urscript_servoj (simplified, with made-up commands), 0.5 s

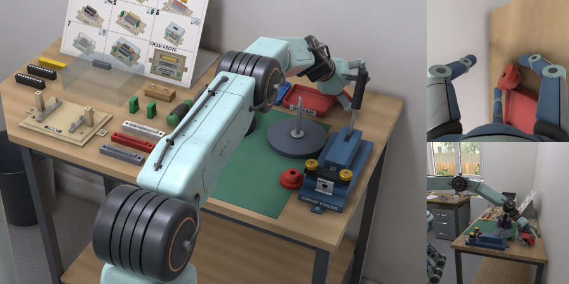R joints 22 72 39 -41 24 -111, 750 -396 42, 51 -53 -68, -32 62 -72, 84, tips 0 -50 147, 43 25 146, -43 25 147. Torso joints 283. Base. Camera -693 -142 1024, 78 5 -63, 6 -100 0
servoj([0.3828, 1.2587, 0.6755, -0.7184, 0.4213, -1.9363])
rq_move(105)
set_thumb([0.000, -0.050, 0.147])
set_index([0.043, 0.025, 0.146])
set_middle([-0.043, 0.025, 0.147])
set_torso([0.283])
set_base([0.000, 0.000, 0.0000])

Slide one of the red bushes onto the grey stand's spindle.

servoj([0.3827, 1.2581, 0.6763, -0.7189, 0.4207, -1.9355])
rq_move(149)
set_thumb([0.000, -0.041, 0.147])
set_index([0.031, 0.018, 0.149])
set_middle([-0.029, 0.017, 0.149])
